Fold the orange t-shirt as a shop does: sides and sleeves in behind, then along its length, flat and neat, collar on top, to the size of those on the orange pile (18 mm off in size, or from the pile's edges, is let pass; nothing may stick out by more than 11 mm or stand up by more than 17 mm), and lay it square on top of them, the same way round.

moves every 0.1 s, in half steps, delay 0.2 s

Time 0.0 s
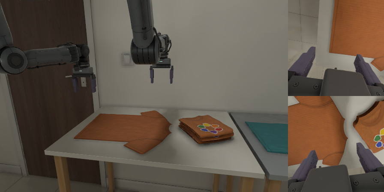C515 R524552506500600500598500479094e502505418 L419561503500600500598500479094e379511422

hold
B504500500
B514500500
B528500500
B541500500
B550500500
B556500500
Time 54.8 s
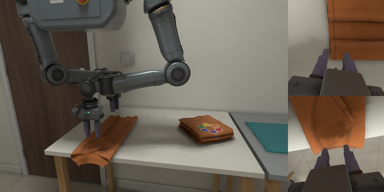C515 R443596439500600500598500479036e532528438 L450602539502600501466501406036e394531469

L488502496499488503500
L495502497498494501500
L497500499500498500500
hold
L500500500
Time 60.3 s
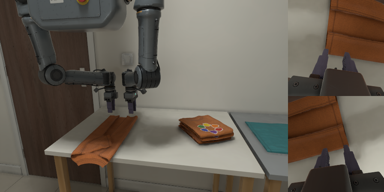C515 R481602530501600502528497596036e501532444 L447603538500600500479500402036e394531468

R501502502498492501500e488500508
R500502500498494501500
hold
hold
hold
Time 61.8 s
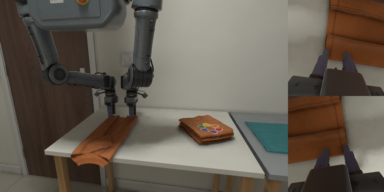C515 R481611531500600500521500598036e495531447 L447611538500600500479500402036e398531468

R501518502 L501518502
hold
R499504498501500502496 L500502500500500500496
L499504496
R498502494500500500490 L498502494500500500490
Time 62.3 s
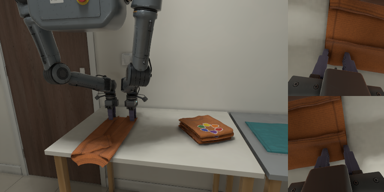C515 R481615532500600500521500598036e493531448 L447615539500600500479500402036e400531469

R499502492 L497502492
R499504490500500500490 L499504490498500501490
R499504490 L499504490
R499502490498500501497 L497504491
R499504490 L496504489
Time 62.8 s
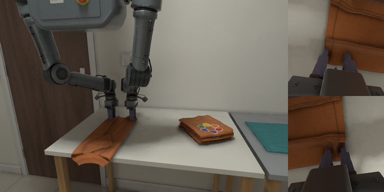C515 R481615531500600501521499598022e493531447 L447615538500600500479500402036e399531468

R499504490500500500495 L497502491500500500490
R498502488 L497504491500500500490
R498504488498500501495 L496504489498500501490
R499504492 L496502489
R499502492499500498497 L497504491
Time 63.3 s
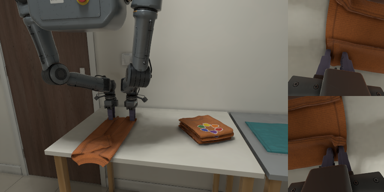C515 R480615529500600501521499598009e494531445 L446615536501600501479501402026e398531466

L497504491500500500492
R498504494498500501504
hold
R501502496500500500495 L497506497499498503495
L496506495499498503495
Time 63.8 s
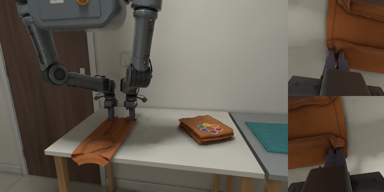C515 R480615528500600500521500598005e494531445 L446615535501600501478501402010e398531465

L496504495498500501500
R498502494
hold
hold
hold
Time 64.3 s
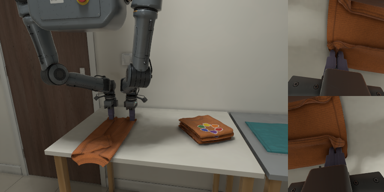C515 R480615528500600501521499598004e494531444 L446615535500600500479500402007e398531466

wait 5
R501484496502500499500 L496486495502500499500
R501466496506500498500 L496468495506500500500
R498460494514500497500 L496462493514500497500e469502477
R498460494522500495500 L498460494522500495500e462500468
R497462491523500494500e522500451 L498462488525500494500
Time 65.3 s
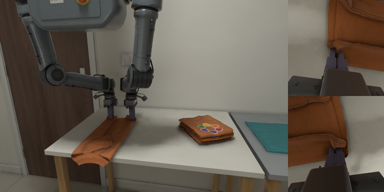C515 R480610527501600504521496598004e497532440 L446611534501600504479504402007e393532463

R496464489525500494500 L496462487525500494500
R496464487525500494500 L496462487523500494500
R497462486525500494500 L497464486523500494500
R497464484525500494500 L499466484525500494500
R494466481523500494500 L496466480526500496500
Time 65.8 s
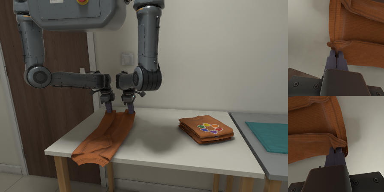C515 R479600524506596527520472594004e506531427 L445600531506596527479528406006e379531456

R494466477523500494500 L495466478526500496500
R494466477525500494500e520490460 L494466477523500494500
R496468474525500494500 L493468473523500494500
R493472473523500494500 L494470475523498494500
R497482484514500497500 L497482484516500497500
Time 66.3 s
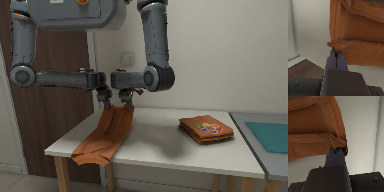C515 R478590518511587549518450585004e514529417 L444590525511587549481550415006e367529452

hold
R499500504502500499500 L501500504500500500500
hold
hold
hold
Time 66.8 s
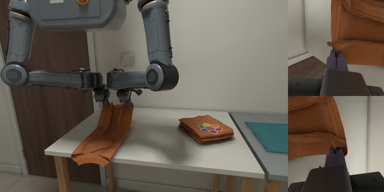C515 R477587515512582557517442580004e515528415 L443587522512582556483558420006e366528451

hold
hold
hold
R497488486506500498500 L496486487508500497500
R495474472512500498500 L492474471514500497500
R492472463512500498500 L489474461510500499500
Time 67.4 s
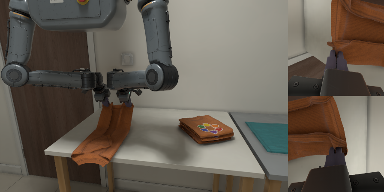C515 R477586515512581557517442579004e515528413 L443586522512581557483558421006e365528450

R492474463508500497500 L492474465508500497500
R491474467506500498500 L492474469506500498500
R491476465506500498500 L490476463506500500500
R491480461506500498500 L491478461506498500500
R491480459506500498500 L491480459506498498500e494484456
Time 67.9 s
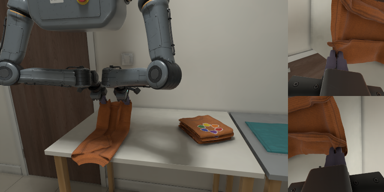C515 R475579506513576563516435575004e516525407 L441580513514576563484564425006e361526444

R491482459506500498500 L491482461506500498500e494478445
R491484459506500498500 L491484459506500500500e491478453
R491486459506502498500e493478460 L491484459506500498500e489474455
R488486458506500498500e486472452 L490488457506500498500e490470451
R487488456506500498500e492474458 L489490455506500500500e489474460
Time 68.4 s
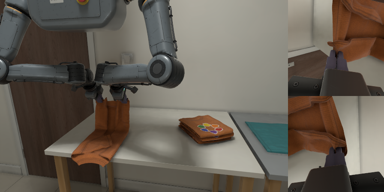C515 R473574494515572567515431571004e516519396 L439573501515572567485569429006e358519430

R489492455506500498500e502478468 L489490455506500500500e485478473
R492494458506500500500 L490492457506500498500
R490494457504500501500 L490494457504500499500
R489496455 L489498455
R489500455 L489500455
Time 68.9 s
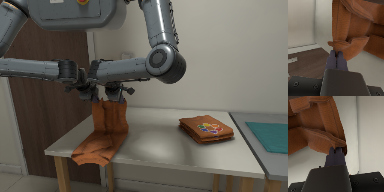C515 R470571481515569571515427567004e517513386 L436571488515569571486573433006e354513421

R489502455 L490502457
R490502457497500499500 L490504457498500501500
R490504457 L489504455
R490508457498500501500 L490506457498500501500
R490510457 L490510457
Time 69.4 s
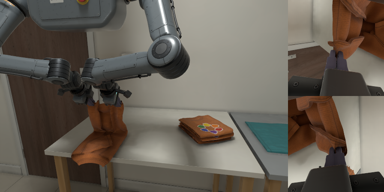C515 R468571470515569571514428568004e517509382 L433571477515569571485572433006e352509417

R491510459498500501500 L491512459498500501500
R491512459 L491512459498500501500
R491514459 L491514459498500501500
R491518461498500501500 L491516461498500501500
R490518463 L490518463498500501500
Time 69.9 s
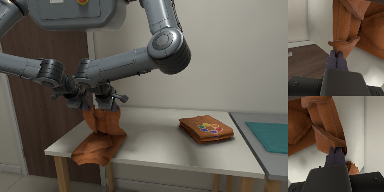C515 R465574457515570570515429569004e517504377 L430574464515570570485571431006e350504413

R491520465498500501500 L491520465497500499500
R491522465 L492522465
R493524466498500501500 L493524466498500501500
R494524468498500501500 L492524469496500501500
R494526470498500501500 L492526471
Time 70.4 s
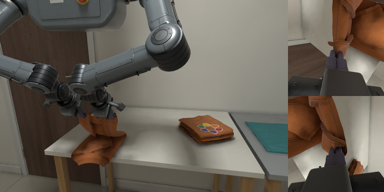C515 R462580447515571568515430570004e515502375 L428580454515571568485570430006e351502411

R493528473496500501500e492506503 L492528471498500501500
R494530475e491506505 L493530473498500501500
R494530477497500499500e489504504 L494530477496500501500
R494532477498500501500 L495532478
R496530480496500501500 L496530480498500501500
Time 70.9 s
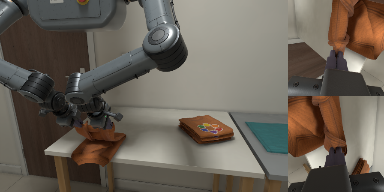C515 R461587439514573567515432571004e513503376 L426587446515573567485568429006e353502410

R498518488 L498518488
hold
hold
hold
hold
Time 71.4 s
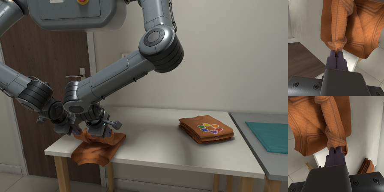C515 R460592435514574565516433573004e511503376 L426592443514574566484567428006e354503409

hold
R503484514502500499500 L503486516
R506470530504500499500 L508470529502500499500e487504511
R508466537504500499500 L508466537504500499500
R510468537504500499500 L508466537504500499500
R510468537504500499500 L510468537504500499500
R508468537504500499500 L510468537504500499500
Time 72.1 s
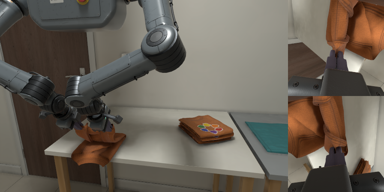C515 R461586442514573567515432572004e514503376 L427586449515573567485568428006e351503411

R511470539504500499500 L509470539504500501500
R511472539506500500500 L509472539504500501500
R511472540 L511472539506500498500
R509474541504500499500 L509474541
R510476543 L510476543504500499500
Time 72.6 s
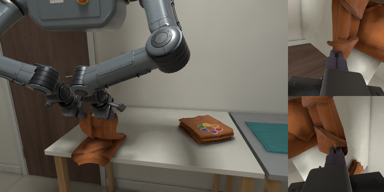C515 R464578452515570569515429569004e517504377 L429578459515571569485571431006e350504413

R511478545504502499500 L510478543
R511480545 L510480543502500499500
R511482545502500499500 L511482545
R511484545 L511486547502500499500
R511488547502500499500 L511488547e512510504
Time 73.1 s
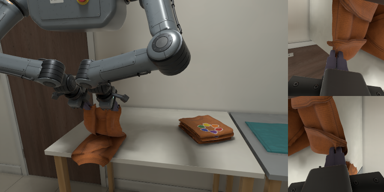C515 R466572464516569571515427567004e516507380 L432572471516569571485572433006e351507416

R509492547 L511492547502500499500e516506497
R509496547e487508506 L511496547e517510501
R512500549e485506505 L512500549500500500500
R511504547 L510504549
R512508549498500501500 L512508549498500501500
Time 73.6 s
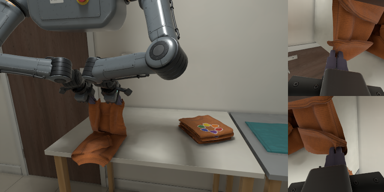C515 R469570478516568571514427567004e514510383 L435570485516568571485573433006e355510417

R509512547496500501500 L511512547496500501500
R511516547496500501500 L511516545496500501500
R511520545496500501500 L511518545496500499500
R511524540496500501500 L510522543496500499500
R511526539 L511528539496500501500
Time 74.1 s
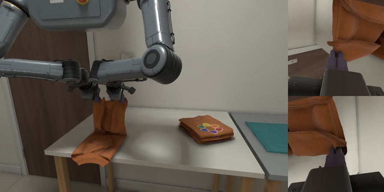C515 R472573491515570569515429569004e512517391 L438573498515570570485571431006e360517423

R509532535498500501500 L509534533
R506532525 L506532525
R499514498 L498514501
R492494471502498499500 L495492472502500499500
R490486457 L491486454
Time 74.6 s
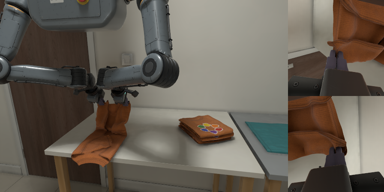C515 R474581500515572568515430570004e512520396 L440581507514572568485570430006e363520428

R490486457502500499500 L490486457504500499500
R491490461504502499500 L489490460
R489494460 L488494458502500499500
R489500455502500499500 L490498457502500499500
R490504457 L490504457
